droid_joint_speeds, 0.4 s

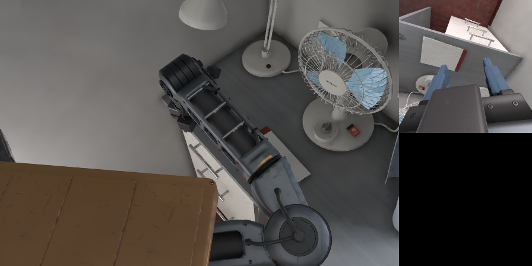R joints 85 89 -75 131 94 -97 -117, 676 -170 287, 12 0 -99, 28 96 4, 63. Torso joints 294. Camera 146 -376 1092, 53 21 -82, 16 -98 -15

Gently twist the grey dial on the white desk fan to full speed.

[0.30, -0.11, -0.21, -0.20, -0.45, 0.11, 0.72, 0.51, 0.000]
